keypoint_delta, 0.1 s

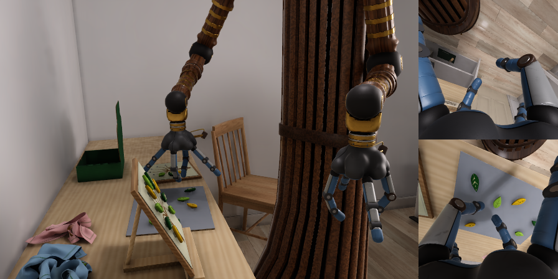R -123 448 1295, 1 100 0, -28 0 -96, 30, tips 0 -25 179, 146 0 157, 0 25 179, -146 0 158. L 356 401 824, 0 100 0, 99 0 -10, 56, tips 0 38 179, 146 0 157, 0 -38 179, -146 0 158. Base. Camera 545, -1 23 97, 100 3 0

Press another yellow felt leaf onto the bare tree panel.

R521509458509499491491499509t500500500i499500500m500500500r500500500 L501500500495500500504500499t500500500i500500500m500500500r500500500 B500500500
